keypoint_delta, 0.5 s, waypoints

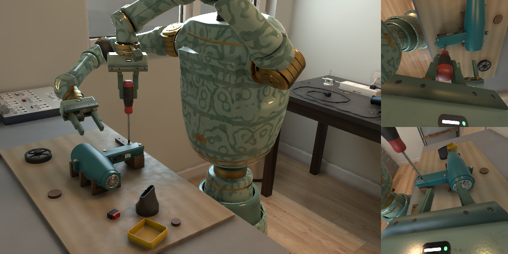R -294 466 1114, 56 42 -71, -78 -1 -62, 56. L -172 342 1093, 0 100 0, -97 -1 -23, 29. Base. Camera 586, 1 37 93, 100 -4 0

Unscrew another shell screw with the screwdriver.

R499500500 L500493501527500503471500496 B500500500
